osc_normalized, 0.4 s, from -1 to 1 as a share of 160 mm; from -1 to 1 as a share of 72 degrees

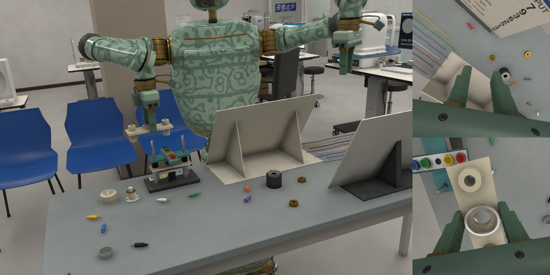R 503 -286 254, 1 0 -100, 95 31 1, 48. L 540 338 384, 0 -1 -100, 64 -77 1, 29. Base. Camera 1616 -235 603, -93 10 -34, 13 99 -7

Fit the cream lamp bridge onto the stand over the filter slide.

[0.000, 0.000, 0.000, 0.000, 0.000, 0.000, 0.32, 0.000, 0.000, 0.000, 0.000, 0.000, 0.000, 0.48, 0.016, 0.139, -0.177]
